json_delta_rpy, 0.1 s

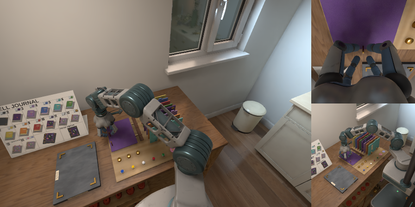R 599 234 78, 0 0 -100, -75 67 0, 35, tips 0 -27 157, 27 0 157, 0 27 157, -27 0 157. Base. Camera 18 136 795, 69 -24 -69, -33 -94 0

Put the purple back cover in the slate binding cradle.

{"arm": {"position": {"x": 0.3, "y": 0.4, "z": -6.1}}}
